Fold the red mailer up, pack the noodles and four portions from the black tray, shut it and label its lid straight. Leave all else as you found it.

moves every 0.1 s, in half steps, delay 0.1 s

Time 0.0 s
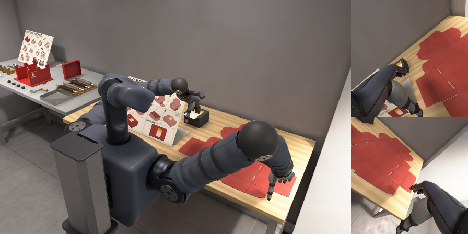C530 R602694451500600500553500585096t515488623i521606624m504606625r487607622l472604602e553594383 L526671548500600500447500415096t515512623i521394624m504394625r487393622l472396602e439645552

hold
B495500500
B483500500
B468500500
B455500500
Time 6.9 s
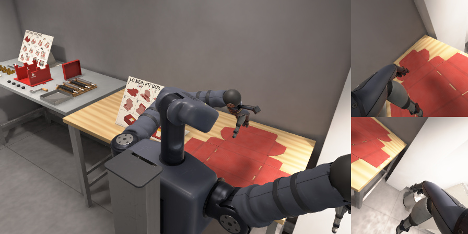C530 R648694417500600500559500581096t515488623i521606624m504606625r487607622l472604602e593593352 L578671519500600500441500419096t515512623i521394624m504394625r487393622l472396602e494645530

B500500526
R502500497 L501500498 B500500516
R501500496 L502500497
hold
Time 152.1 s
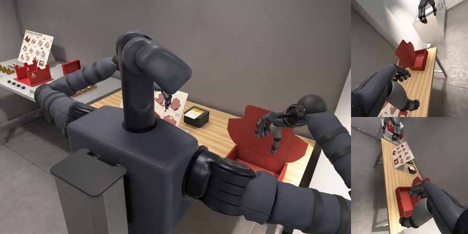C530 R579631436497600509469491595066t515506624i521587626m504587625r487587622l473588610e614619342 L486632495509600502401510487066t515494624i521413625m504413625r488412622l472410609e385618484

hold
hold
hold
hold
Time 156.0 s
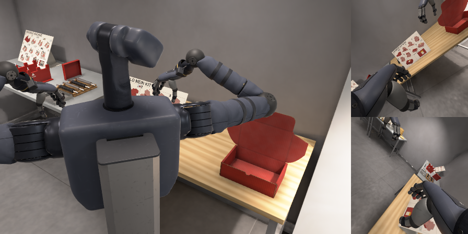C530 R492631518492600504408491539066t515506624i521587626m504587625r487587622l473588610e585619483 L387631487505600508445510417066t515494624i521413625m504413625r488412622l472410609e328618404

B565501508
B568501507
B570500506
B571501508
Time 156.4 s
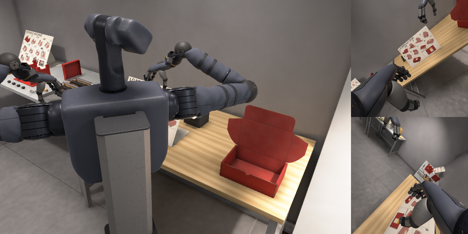C530 R481631546492600503407491537066t515506624i521587626m504587625r487587622l473588610e575619512 L376632511505600508447510416066t515494624i521413625m504413625r488412622l472410609e320618427

B572501509
B572501508
B571500506
B570500507
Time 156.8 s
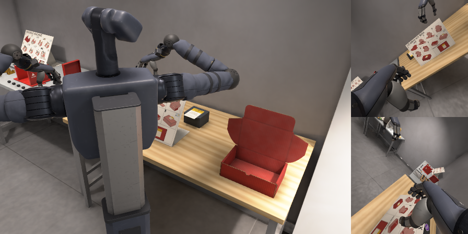C530 R468631576492600503406491534066t515506624i521587626m504587625r487587622l473588610e563619545 L364632539505600508450510414066t515494624i521413625m504413625r488412622l472410609e310618453

B568500508
B564501509
B560501508
B556500506
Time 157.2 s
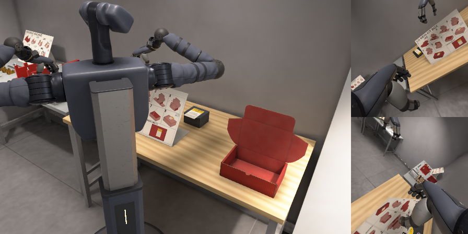C530 R455631604491600503406491532066t515506624i521587626m504587625r487587622l473588610e551619575 L352632565504600508452509413066t515494624i521413625m504413625r488412622l472410609e300618477

B551500504
B545500505
B539500505
B532500504
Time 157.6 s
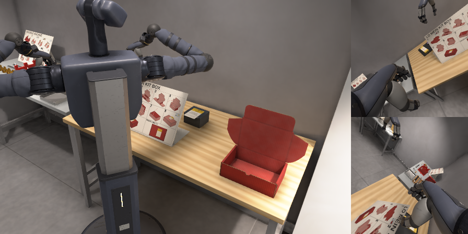C530 R444631625492600503405491531066t515506624i521587626m504587625r487587622l473588610e541619598 L342632584504600508453509412066t515494624i521413625m504413625r488412622l472410609e292618496

L500498496 B525500504
B518500502
B511500501
hold
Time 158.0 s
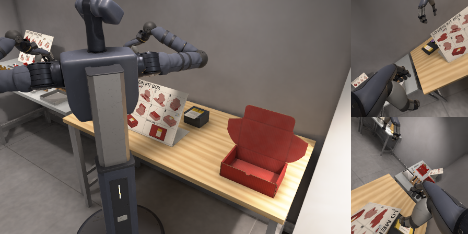C530 R439631636492600503405491530066t515506624i521587626m504587625r487587622l473588610e536619609 L337632594504600508454509412066t515494624i521413625m504413625r488412622l472410609e288618505

hold
hold
hold
hold
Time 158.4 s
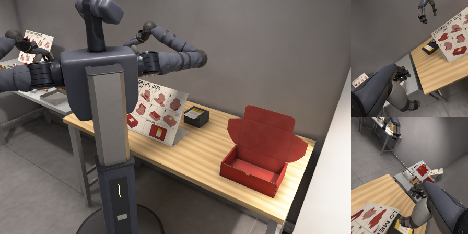C530 R439631637491600503405491530066t515506624i521587626m504587625r487587622l473588610e535619610 L337631594504600509454510412066t515494624i521413625m504413625r488412622l472410609e287618506

hold
Re506488495
Re508478494
Re513468490
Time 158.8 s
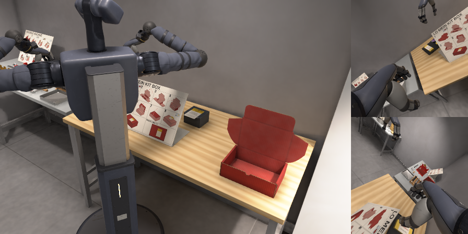C530 R438631637491600503405491530066t515506624i521587626m504587625r487587622l473588610e536618610 L337632595504600509454510412066t515494624i521413625m504413625r488412622l472410609e287617506

Re509470491
Re509472491
Re508476492 Le500498500
Re508478492
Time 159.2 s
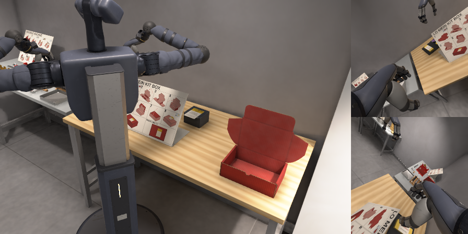C530 R438631637492600503405491530066t515506624i521587626m504587625r487587622l473588610e538612608 L337632594504600509454510412066t515494624i521413625m504413625r488412622l472410609e287617506

Re505480491 Le500500500
Re503480492
Re503482492
Re503478492
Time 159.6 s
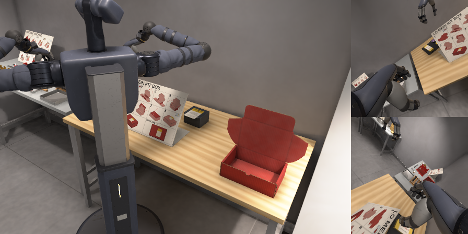C530 R439631637491600503405491530066t515506624i521587626m504587625r487587622l473588610e539607607 L337632594504600509454510412066t515494624i521413625m504413625r488412622l472410609e287617506

hold
Re500484496
hold
Re502486495
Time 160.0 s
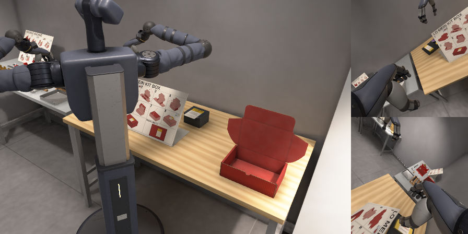C530 R439631637492600503405491530066t515506624i521587626m504587625r487587622l473588610e539603606 L337631595504600509454510412066t515494624i521413625m504413625r488412622l472410609e287617506

hold
hold
hold
R519506522499496498500
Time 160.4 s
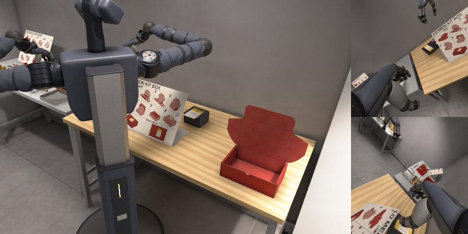C530 R439631637491600503405491530066t515506624i521587626m504587625r487587622l473588610e540601605 L337632594504600509454510412066t515494624i521413625m504413625r488412622l472410609e287618506

R538512546498494496500
R553516566500492496500
R561518573499490494500
R565520576499490494500
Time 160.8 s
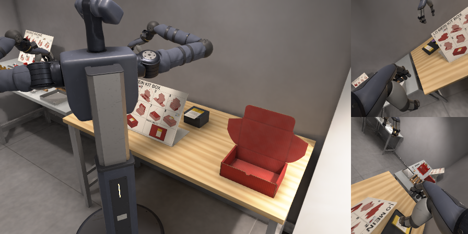C530 R445633645494600502404493526066t515506624i521587626m504587625r487587622l473588610e541603604 L337631594504600509454510412066t515494624i521413625m504413625r488412622l472410609e287617506

R563518577499490494500
R563518577499488494500
R563520577499488494500
R563520577499490494500
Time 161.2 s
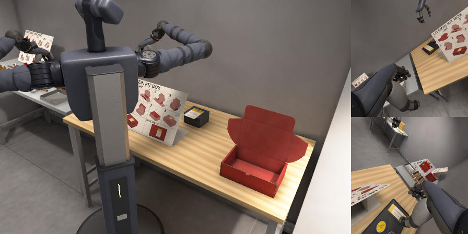C530 R460637662498600500402497518066t515506624i521587626m504587625r487587622l473588610e540604606 L337631594504600509454510412066t515494624i521413625m504413625r488412622l472410609e287617506

R562520575499490494500
R560530572499490494500e473496532
R555542565501492493500e474494529
R540564550502494495500
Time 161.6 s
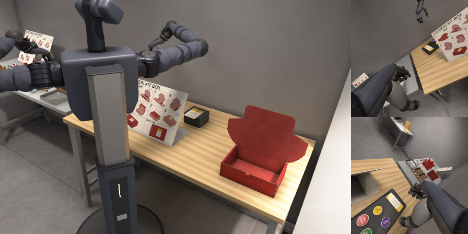C530 R473642678501600499400502510066t515506624i521587626m504587625r487587622l473588610e535604612 L337631595504600509454510412066t515494624i521413625m504413625r488412622l472410609e287617506

R525586531500496496500
R513598514
R503600503
R499600498
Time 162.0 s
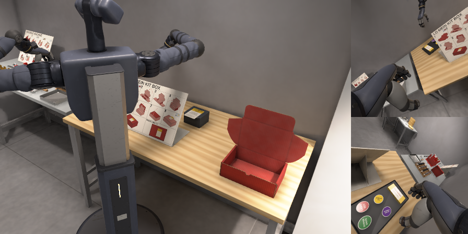C530 R480659686504600499400505507066t515506624i521587626m504587625r487587622l473588610e531607616 L337632595504600509454510412066t515494624i521413625m504413625r488412622l472410609e287617506

R499600498
R500600500e489526509
R500600500e484526514
R500598500e481530515
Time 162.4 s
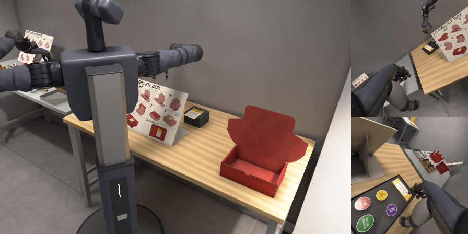C530 R480681686505600499400505507066t515506624i521587626m504587625r487587622l473588610e529613617 L337632594504600509454510412066t515494624i521413625m504413625r488412622l472410609e287617506

R502594499
R500578500
R499558498
R499532498
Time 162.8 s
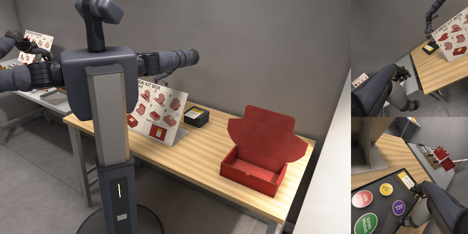C530 R480701686505600499400505507066t515506624i521587626m504587625r487587622l473588610e525621620 L337631595504600509454510412066t515494624i521413625m504413625r488412622l472410609e287617506

hold
hold
hold
R500518500t500504500i500497500m500496500r500496500l500499500
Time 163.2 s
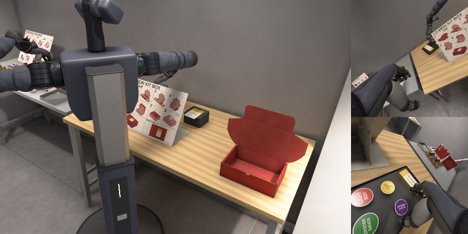C530 R480705686505600500400505507066t515506624i521587626m504587625r487587622l473588610e524623621 L337632594504600509454510412066t515494624i521413625m504413625r488412622l472410609e287617506

R498540501t500505500i500496500m500495500r500495500l500498500
R498548501i500496500m500495500r500495500l499499499
R498548501t500504500i500496500m500495500r500495500l499502499
R498546501t500504500i500496500m500495500r500495500l499503498
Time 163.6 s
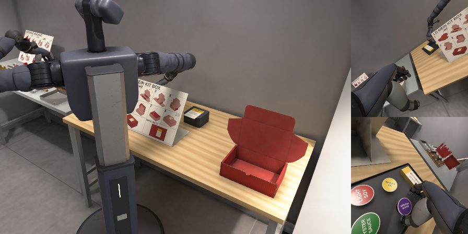C530 R479713686505600499400505507057t515511624i521583626m504582625r487582622l473583611e521626622 L337632595504600509454510412066t515494624i521413625m504413625r488412622l472410609e287617506

R498540501t500504500i500495500m500495500r500495500l499503498e478520510
R500524500t500504500i500495500m500495500r500495500l499508498
Rt500504500i500495500m500495500r500495500
Rt500504500i500494500m500495500r500495500
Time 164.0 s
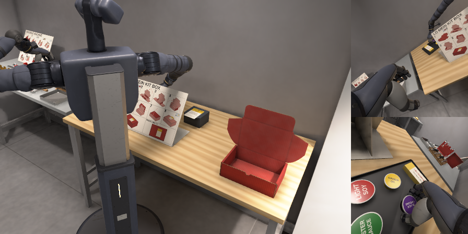C530 R479721686505600499400505507046t515515624i521577626m504576625r488576622l473586610e517631623 L337632595504600509454510412066t515494624i521413625m504413625r488412622l472410609e287617506

Rt500499500i500494500m500499500r500494500
Ri500494500r500495500
Rt500506499i500498499m500498499
Rt501514498i500497499m500497499
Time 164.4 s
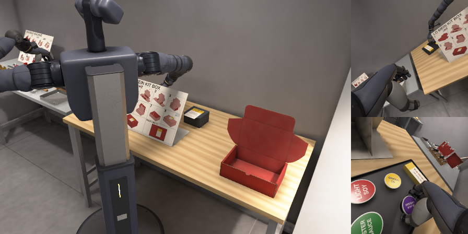C530 R479720686505600500400505507045t515514624i521572626m504574626r488569622l472590609e517631623 L337632594504600509454510412066t515494624i521413625m504413625r488412622l472410609e287617506

R500494500t501518497i500495498m500496499l500499500
R500468500t501515498i500493499
R500438500i500491498m501494498r500499500
R500414500l500499500
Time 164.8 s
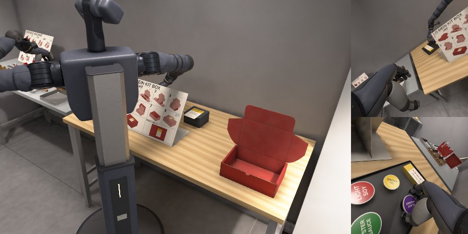C530 R479716686505600500400505507041t516519624i521574625m504575625r488569622l472589609e518629623 L337632595504600509454510412066t515494624i521413625m504413625r488412622l472410609e287617506

R499402498l500498501
R500398500e530448484
R500398500e525452487
R500396500i499492499m500494499l500501500e522462486
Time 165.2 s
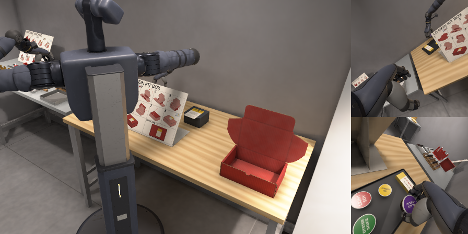C530 R479695686505600500400505507041t516518624i521573625m504574625r488568622l472588610e526619620 L337632594504600509454510412066t515494624i521413625m504413625r488412622l472410609e287617506

R500396500e516466491
R500398500e515464489
R500398500
R500398500
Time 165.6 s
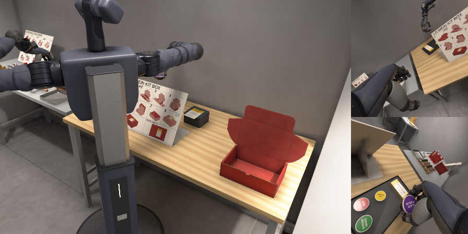C530 R479673686505600500400505507041t516518624i521573625m504574625r488568622l472588610e530611617 L337632594504600509454510412066t515494624i521413625m504413625r488412622l472410609e287617506

R500396500
R500400496
R505406487500504500500
R520432456500514500500
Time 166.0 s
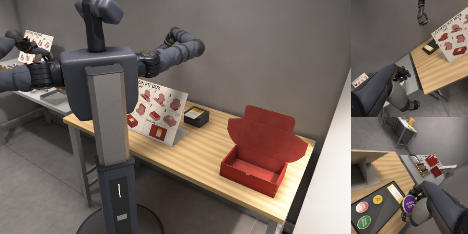C530 R479651686505600500400505507041t516518624i521573625m504574625r488568622l472588610e531605615 L337632595504600509454510412066t515494624i521413625m504413625r488412622l472410609e287618506

R534462428497524499500
R542484411497528499500
R544494406500528500500
R544498406500530500500
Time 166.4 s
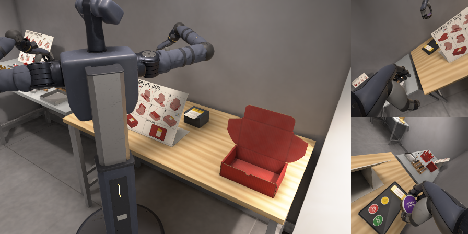C530 R487643670505600499403505524041t516518624i521573625m504574625r488568622l472588610e542606602 L337631594504600509454510412066t515494624i521413625m504413625r488412622l472410609e287618506

R542500407497530499500
R540500408497530499500e533532398
R542500407497530499500e526538396
R543500409497528499500e517536396
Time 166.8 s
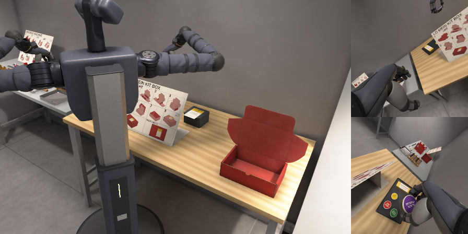C530 R496643650505600497411506546041t516518624i521573625m504574625r488568622l472588610e553612579 L337632595504600509454510412066t515494624i521413625m504413625r488412622l472410609e287618506

R541500414497526499500e510532399
R532500429497522499500e504526415
R524500446497518499500e499520435
R511500471
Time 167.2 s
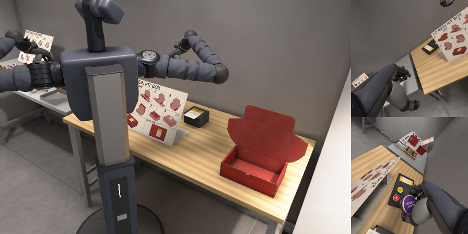C530 R504643632505600496422507562041t516518624i521573625m504574625r488568622l472588610e555619557 L337631594504600509454510412066t515494624i521413625m504413625r488412622l472410609e287617506

R503500492
R501500502
hold
hold
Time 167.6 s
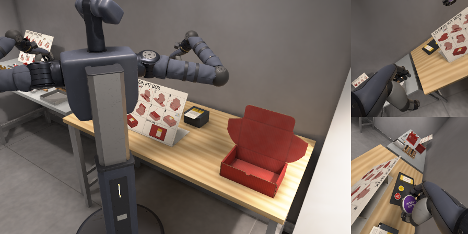C530 R505643630505600495423507563041t516518624i521573625m504574625r488568622l472588610e555620553 L337632595504600509454510412066t515494624i521413625m504413625r488412622l472410609e287617506

hold
B500500498
B500500491
B500500481
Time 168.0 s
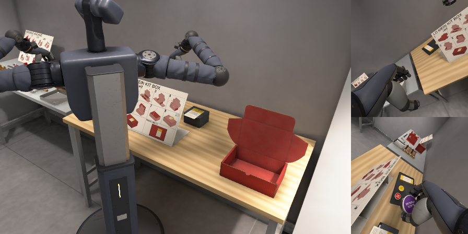C530 R505643630505600495423508563041t516518624i521573625m504574625r488568622l472588610e555620553 L337631595504600509454510412066t515494624i521413625m504413625r488412622l472410609e287617506

B500500471
R504500498500502500500 L503500501 B500500462
B500500453
B500500445
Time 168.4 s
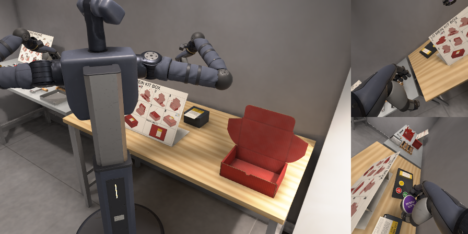C530 R516643622505600494430508571041t516518624i521573625m504574625r488568622l472588610e557620543 L345632603505600508445510417066t515494624i521413625m504413625r488412622l472410609e287617517

B500500439
R502500499 L503498501 B500500433
B500500427
B500500423
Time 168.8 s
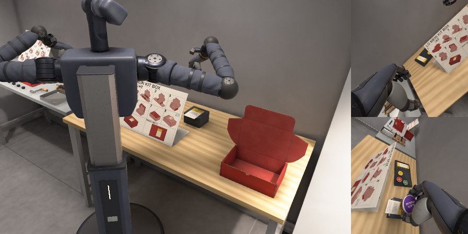C530 R534643603504600493445508583041t516518624i521573625m504574625r488568622l472588610e559620519 L362631618507600507431510429066t515494624i521413625m504413625r488412622l472410609e289618543

L500500500 B500500421
B500500420
B500500419
B500500420
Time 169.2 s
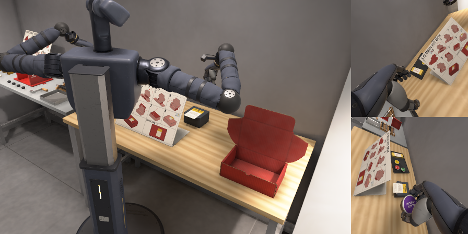C530 R551643576502600493466508594041t516518624i521573625m504574625r488568622l472588610e556620488 L388631631508600505416510447066t515494624i521413625m504413625r488412622l472410609e299618575

B500500422
B500500426
B500500430
B500500436
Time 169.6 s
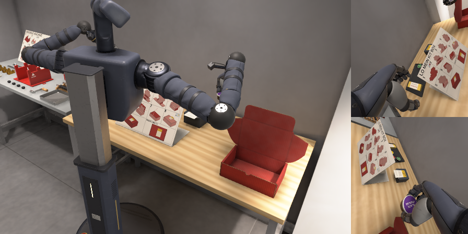C530 R561643546500600492489508599041t516518624i521573625m504574625r488568622l472588610e545620459 L415631637509600503406509468066t515494624i521413625m504413625r488412622l472410609e315618604

B500500443
L498500499 B500500450
B500500458
B500500468
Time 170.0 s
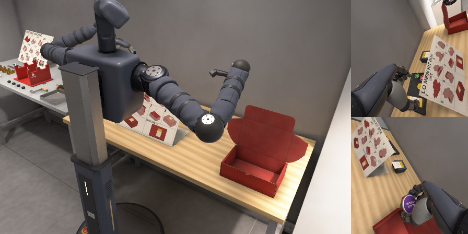C530 R563643523499600493505508600041t516518624i521573625m504574625r488568622l472588610e532620439 L434631637509600502402509484066t515494624i521413625m504413625r488412622l472410609e332618622

R500500502 B500500478
L498500502 B500500487
R499498504 L496500501
hold
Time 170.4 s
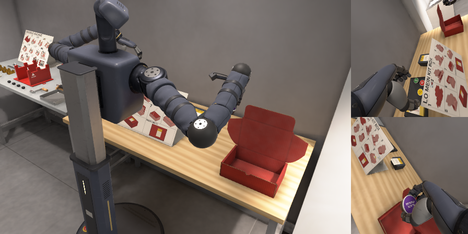C530 R563643515498600493511508599041t516518624i521573625m504574625r488568622l472588610e526620431 L441631637509600501401509490066t515494624i521413625m504413625r488412622l472410609e340618629

hold
hold
hold
R509526493500504500500t499513498l500502499
R521554485500508500500
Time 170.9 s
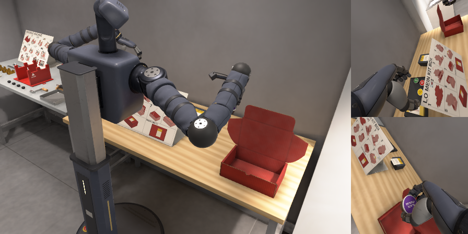C530 R563643516498600493511508599041t516518624i521573625m504574625r488568622l472588610e526620432 L441631637510600501401510490066t515494624i521413625m504413625r488412622l472410609e340617629

R528574480500512500500
R532584477500514500500e476508488
R534588475500514498500e481510493
R534588477498514498500e485512493
